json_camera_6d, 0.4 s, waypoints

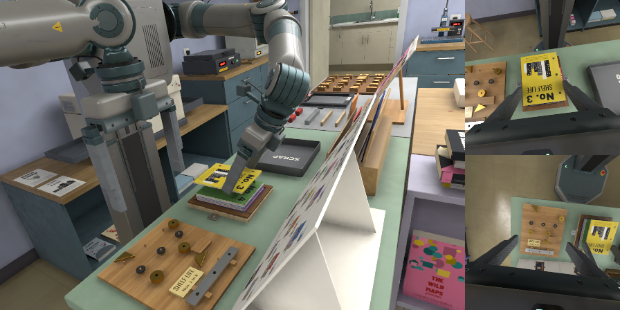R -143 48 515, 11 90 42, 54 -41 73, 128. L 19 51 723, -33 71 62, 50 -43 76, 107. Camera 431, -11 -90 -42
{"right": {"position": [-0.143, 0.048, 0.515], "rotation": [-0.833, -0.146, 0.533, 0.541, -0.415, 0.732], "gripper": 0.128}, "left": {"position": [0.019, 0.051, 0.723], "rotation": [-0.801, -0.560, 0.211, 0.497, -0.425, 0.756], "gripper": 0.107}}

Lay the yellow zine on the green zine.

{"right": {"position": [-0.143, 0.048, 0.516], "rotation": [-0.833, -0.147, 0.533, 0.542, -0.413, 0.732], "gripper": 0.128}, "left": {"position": [0.021, 0.072, 0.733], "rotation": [-0.801, -0.560, 0.212, 0.497, -0.425, 0.756], "gripper": 0.097}}
